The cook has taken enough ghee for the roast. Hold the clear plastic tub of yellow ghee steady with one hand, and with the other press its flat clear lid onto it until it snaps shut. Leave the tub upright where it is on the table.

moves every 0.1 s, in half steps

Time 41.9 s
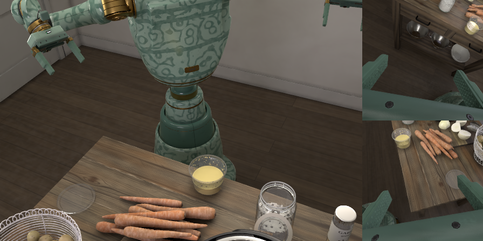C540 R402661512555564446442483420110e359668599 L626663551476569431404492525110e618634657

R500500500500500500489 L500500500500500500490
R499508496501504498500 L484504492501498504500
R496522486500512494474 L461510479500494513483
R495536477499520489500 L434516463502488520500
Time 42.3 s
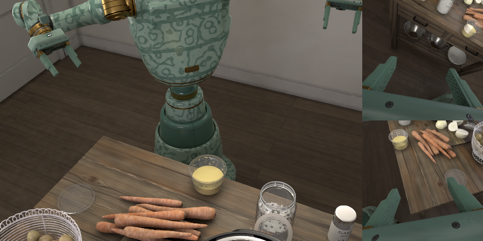C540 R402663511554563444439484422079e360669600 L622664549475568431403488523083e619634656

R494548468498526487479 L415522453504484527483
R494554462500530487500 L404524447503482528500
R495556458500532487479 L403526444503482530483
R496556456502532488500 L403526444503482528500
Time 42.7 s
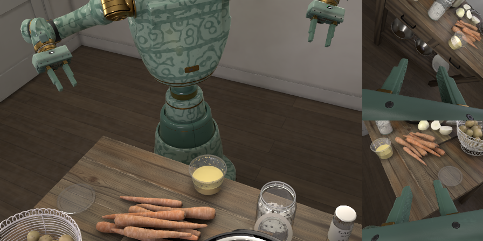C540 R400676502546558433421491439037e363675602 L601670536470564429406466509049e622637649

R498556455502532488477 L402528446503482528483
R500556449503532491500 L400528446504480527500
R501556448505534491486 L403530444504480527484
R501554446507534492500 L404530445506480527500
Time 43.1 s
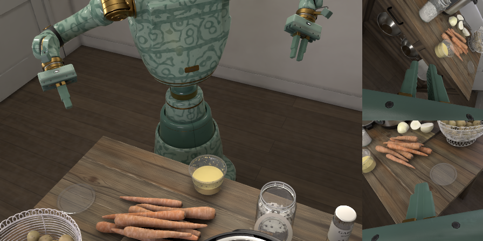C540 R401688492534557425409499458000e364680599 L580676525469560427414449495016e626647633

R504554444506534494500 L404532445506480525484e502562399
R505554441508534496500 L404530447507480523500e492560392
R505554441509532497500 L406530446508482521500e482560391
R506554439512532496500 L406534446508482521500
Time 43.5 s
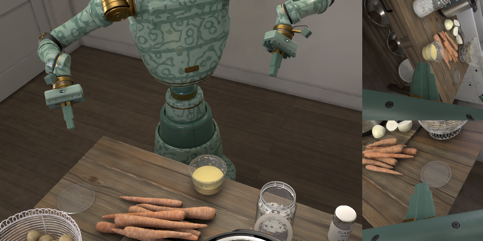C540 R402700479518561423402505480000e364681588 L560683513469559426425437481000e625660611

R508554437514532496500 L408534446508480521500
R508552437515532499500e509494408 L408534448508480520500
R511550436516532501500e512484401 L406536448509480518500
R509544440516528501500e507458401 L415534453508482515500e439534410
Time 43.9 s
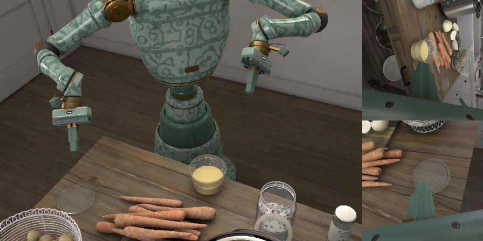C540 R405711466503569428400507503000e366680569 L540690502471559425438429468000e614673588

R506536449514524503500e504444411 L425528460508486515500e462468418
R502530456514520503500e511452422 L431524467506488513500e478390413
R501528458514520503500e521470429 L435526468507488511500e466338405
R500530456516520501500e533486431 L438530465509488509500e440344408
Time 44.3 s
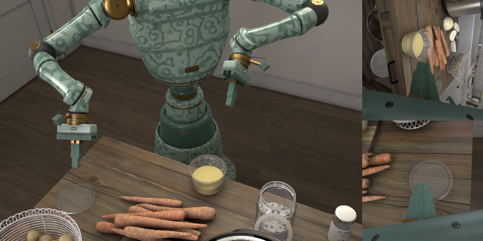C540 R407717457493575435401504516000e368671552 L527695495472560425447425460000e606656569

R504532455516520501500e542498432 L441530461511486510500e426400425
R508524463514516503500e540504444 L449524468509488509500e437466449
R509516473509510503500e535506459 L463518479508492507500e456502467
R504506487506506502500e520502477 L480510489e476506484
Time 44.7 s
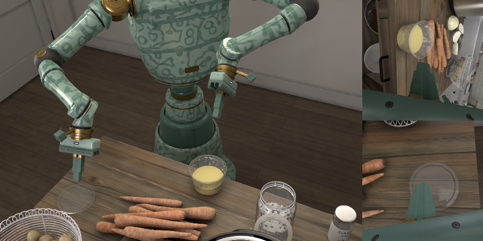C540 R408723449485581444404500527000e377672540 L516701488475563426455425452000e593644557

R501502496 L492504497501498503500
hold
hold
hold
hold
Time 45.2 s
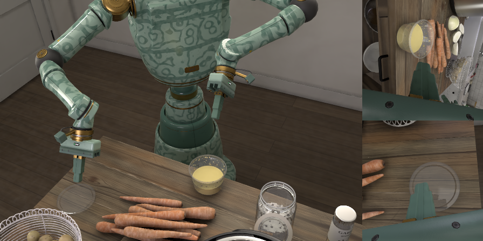C540 R409723448484582445404500528000e378672539 L515701488475563427456425451000e592645557

R499518502
R501540503e504510499
R503558503e508512496
R501564503e509512497 L500498500
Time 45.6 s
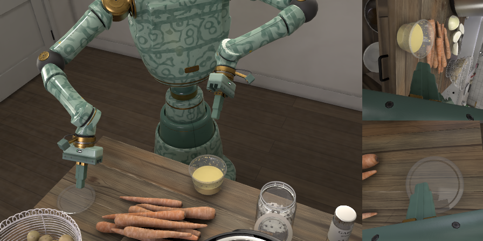C540 R409732448484582445404500528000e379673539 L515701488475563427456425451000e592645557

R499554502e509512497
R499536502e507510498
R501522503e505506497
R502514501
